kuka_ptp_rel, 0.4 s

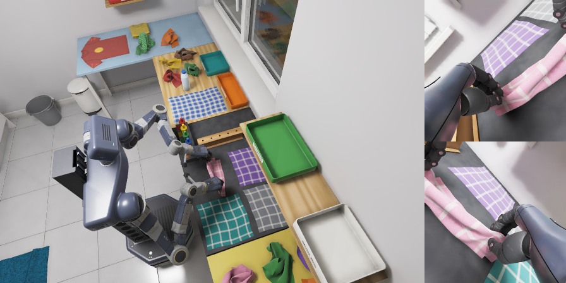R joints 51 42 -83 120 14 -76 34, 481 -100 64, 25 1 -97, 93 28 24, 0, tips 18 46 120, 24 61 125, 5 59 125, -10 43 56, -22 42 51. L joints 43 69 -100 120 17 -78 74, 475 91 64, 25 0 -97, -96 14 -25, 0, tips 15 -49 124, 24 -61 126, 4 -58 124, -10 -43 56, -22 -42 51. Torso joints 481. Base. Camera 361 -652 1338, 12 56 -82, 95 -29 -6

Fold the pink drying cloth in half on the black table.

R: PTP_REL {A1 13.07, A2 -6.15, A3 -16.14, A4 4.31, A5 -11.36, A6 5.61, A7 1.06}
L: PTP_REL {A1 2.84, A2 -4.57, A3 -10.75, A4 3.97, A5 -14.07, A6 -1.36, A7 6.23}
SET_torso({t1 -0.9})
